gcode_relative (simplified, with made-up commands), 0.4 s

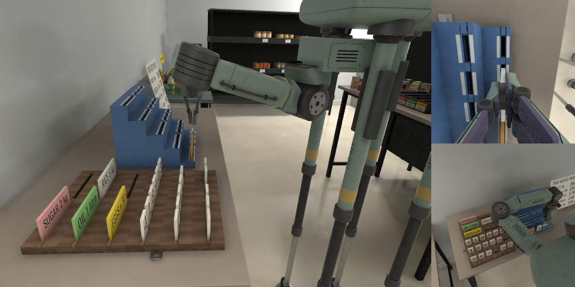R 561 -230 78, 0 0 -100, -100 0 0, 5. Base. Camera 540 790 400, -6 -92 -38, -100 6 3

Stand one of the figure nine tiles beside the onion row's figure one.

G91 G1 X-0.8 Y-0.6 Z-8.9 A0.0 B0.0 C0.0 S0.0
